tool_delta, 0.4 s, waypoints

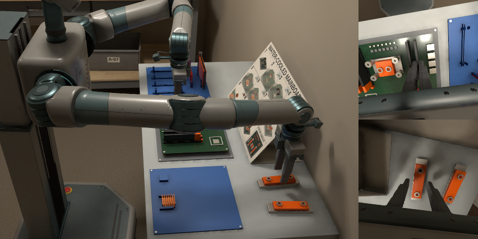R 373 962 961, 0 100 0, 14 0 -99, 50. L 25 944 1328, 0 100 0, -10 0 100, 6. Base. Camera 1863, 2 61 79, 100 -4 0

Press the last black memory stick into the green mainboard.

L500500507500499500494 B500500500
